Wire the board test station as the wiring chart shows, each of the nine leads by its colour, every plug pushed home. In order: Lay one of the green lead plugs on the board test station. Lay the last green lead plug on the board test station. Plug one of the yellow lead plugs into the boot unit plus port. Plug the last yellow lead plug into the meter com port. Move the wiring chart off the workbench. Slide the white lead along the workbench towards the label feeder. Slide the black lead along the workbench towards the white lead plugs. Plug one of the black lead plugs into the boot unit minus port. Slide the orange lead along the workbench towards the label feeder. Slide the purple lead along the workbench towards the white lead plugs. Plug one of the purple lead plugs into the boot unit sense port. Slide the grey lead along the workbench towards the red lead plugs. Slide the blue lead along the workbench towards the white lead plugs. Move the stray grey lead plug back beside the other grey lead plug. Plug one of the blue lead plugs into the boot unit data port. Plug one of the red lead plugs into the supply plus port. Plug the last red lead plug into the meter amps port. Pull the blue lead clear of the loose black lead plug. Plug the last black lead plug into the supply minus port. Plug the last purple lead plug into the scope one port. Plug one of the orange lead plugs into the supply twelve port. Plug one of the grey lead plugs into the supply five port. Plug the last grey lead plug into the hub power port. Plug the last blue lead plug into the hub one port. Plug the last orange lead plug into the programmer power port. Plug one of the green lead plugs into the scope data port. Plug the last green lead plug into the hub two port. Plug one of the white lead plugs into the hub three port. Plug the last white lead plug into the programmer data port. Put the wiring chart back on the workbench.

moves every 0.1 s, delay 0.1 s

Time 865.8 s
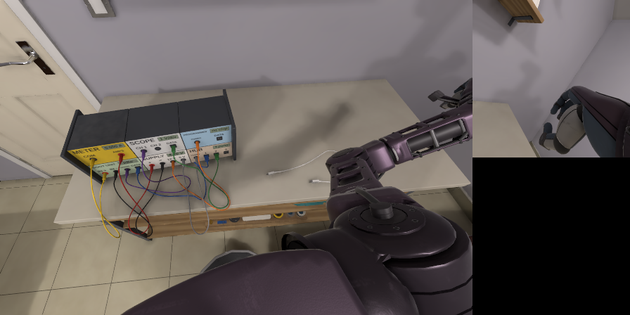C557 R648589360528581552559443557009t514524591i515555591m505537562r492534555l482533550e566597305 E479558

R446530530495469496500e517523458
R438545522493468500500e518521453
R434558510490468505500e519517451
R432569495487469510500e520512449
R434576480485471514500e521507448
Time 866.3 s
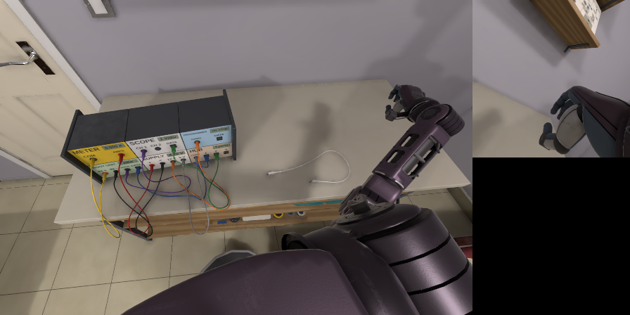C557 R615613370499588548518453587009t514524591i515555591m505537562r492534555l482533550e576609280 E479558

R439577465483475517500e520503450
R446573453482480519500e519499453
R453567445481484520500e517495456
R462557443481489519500e515492462
R471546445483492517500e513491468
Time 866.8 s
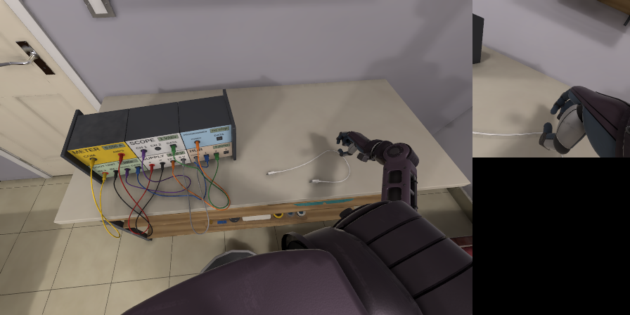C557 R589647347461591514497483599009t514524591i515555591m505537562r492534555l482533550e584609257 E479558

R478535452485495515500e511491475
R485525462489497511500e508492482
R490515475492499507500e505494489
R495507487
hold
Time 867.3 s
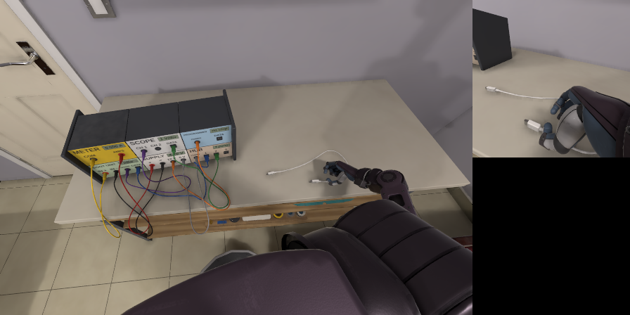C557 R582659330446584497494500600009t514524591i515555591m505537562r492534555l482533550e587606248 E479558

hold
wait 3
R499500502
hold
hold
hold
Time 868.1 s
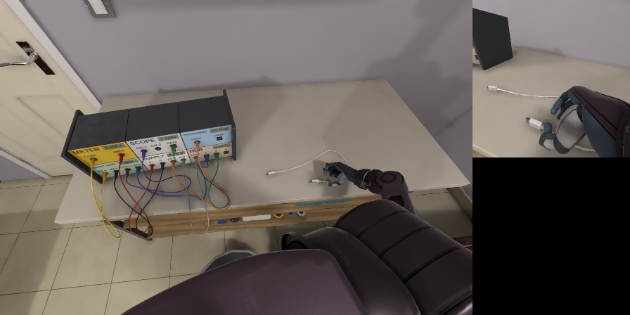C557 R582659330446584497494500600009t514524591i515555591m505537562r492534555l482533550e587606248 E479558

R494507500
R490514500499501499500
R490518500498502499500
R494516500
R497514500
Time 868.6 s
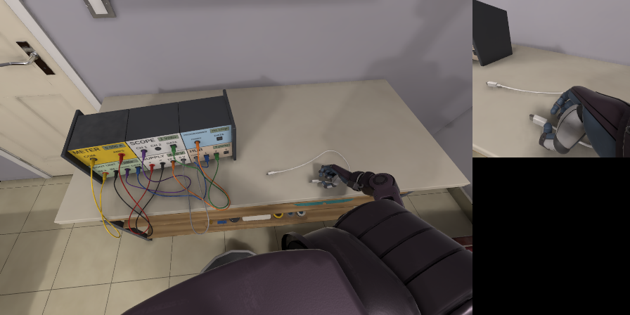C557 R580664330446584497496501600009t514524591i515555591m505537562r492534555l482533550e585608249 E479558

R499511500500500499500
hold
hold
R499500500
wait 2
R499500501t500504500i500495500
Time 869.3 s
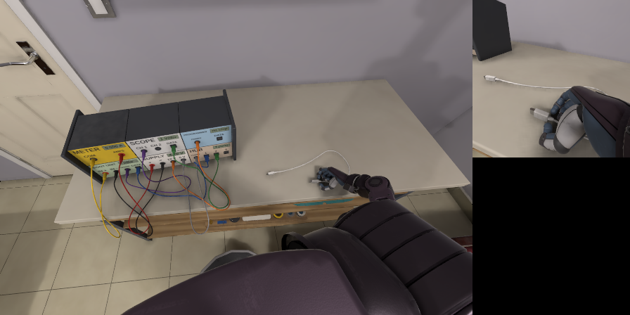C557 R579668330447585497496502600009t514524591i515555591m505537562r492534555l482533550e583609250 E479558

hold
R499500501t500504500i500495500
Ri501495500
Rt500502500i501495500
Rt500497500i501495500
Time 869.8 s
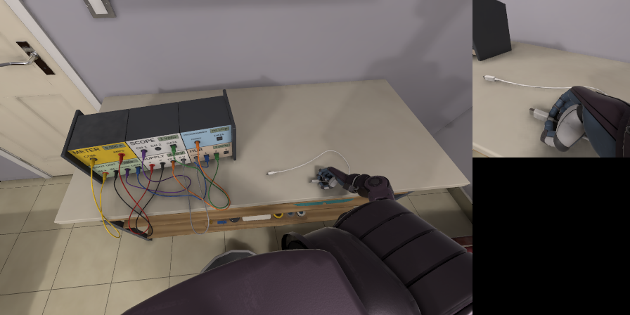C557 R579668331447585497496502600001t514528591i516547592m505537562r492534555l482533550e583609250 E479558

Ri500495500
Rt500504498i500496498
Rt502513494i502491493m500500498r500500498l500500498
Rt503520489i504486488m500500497
Rt503520488i504484487r500500497l501500498
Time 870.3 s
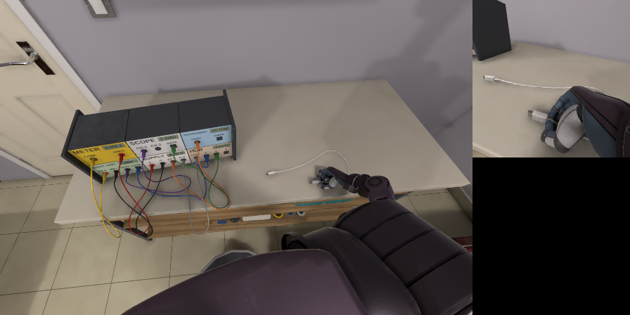C557 R579668331447585497496502600000t514528591i516544591m505537561r492534554l482533549e583609250 E479558

Ri504483487m500500497l501500498
Rr500500498
Rm500500497r500500498l500500498
Rr500500498l500500498
R498488500498502500500t503521487i504482486m500500497r500500498
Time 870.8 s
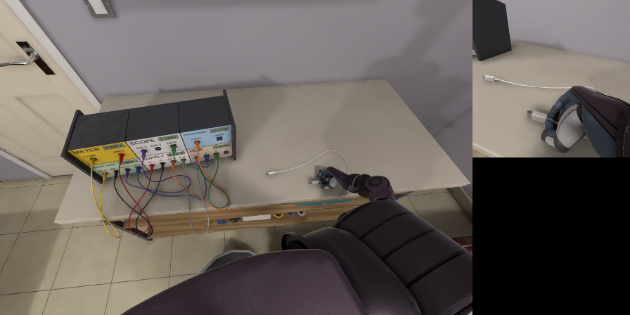C557 R579668331447585497496502600000t514529591i516544592m506537557r492534551l482533546e583609250 E479558

R496467500495505500500
R485457499490509500500m500500498r500501498l500501498
R466462497483515500500
R451475496477520501500t503521486m500501498
R446484496475524503500e493508507
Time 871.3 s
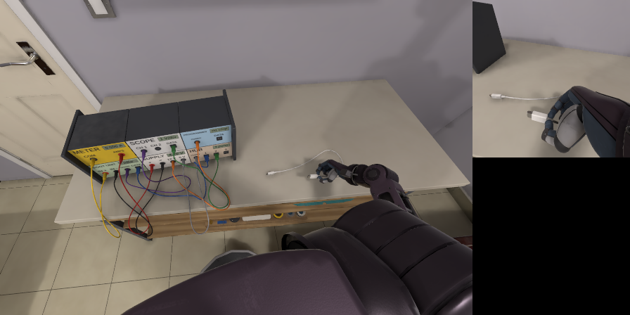C557 R571654330447584490511519598000t514529591i516545593m506537554r492534548l482534544e589604245 E479558

R448491497475525505500r500501499l500501499e491511515
R449494497475526507500e499504522
R451496496475525509500e506495528
R451497495476525511500e507494529
R452498496477525513500e504495528
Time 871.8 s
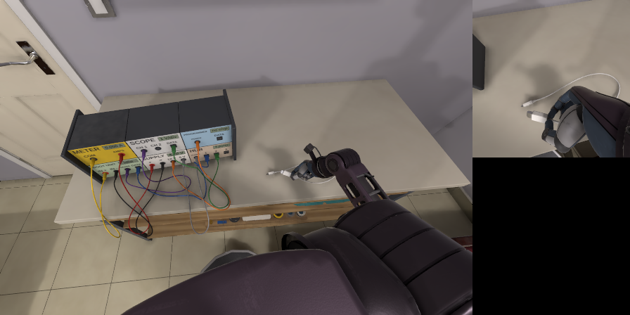C557 R546649327432571482543558569000t514530591i516545593m506538552r492535547l482535543e588606253 E479558

R452498496478525514500e501498526
R453499496479525516500e497499521
R452499497481526518500e495502517
R451500498482526519500e493504513
R450501499484526520500e485512506
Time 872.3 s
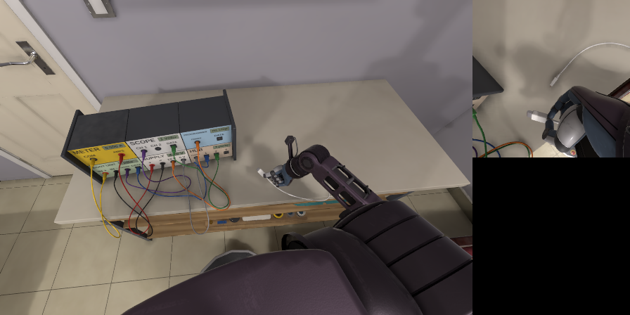C557 R519648326410543498542589519000t514531591i516543592m506538552r492535547l482535543e587605265 E479558

R448503503486526522500e472523496
R446506507488526523500
R450511515490524521500
R462518526492520518500
R475521533495514513500
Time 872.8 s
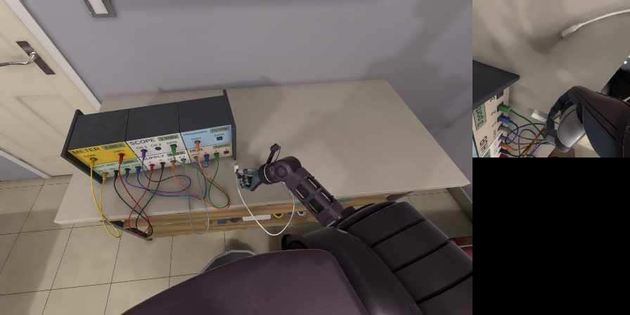C557 R497650331405515527513599491000t513531591i516543592m506538552r492535547l482535543e573616263 E479558

R486521533498508507500
R493515524
R497507512
hold
R500500499500500499500
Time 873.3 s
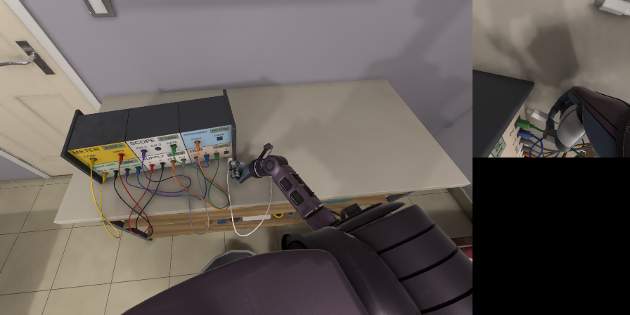C557 R492657342407507536503599487000t513531591i516543591m506538552r492535547l482535543e561620269 E479558

hold
hold
hold
hold
hold
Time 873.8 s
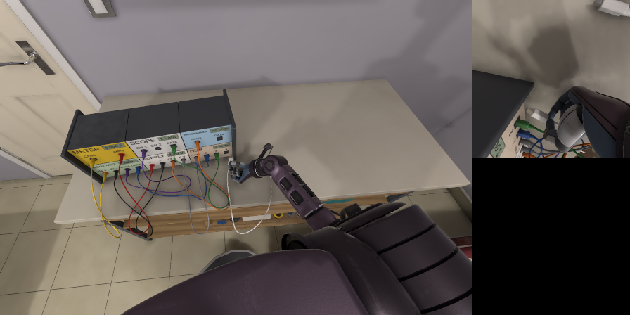C557 R492657342407508536503599487000t513531591i516543591m506538552r492535547l482535543e561620269 E479558

hold
hold
R500501501499493502500
R500502502497486504500
R500502503496482506500
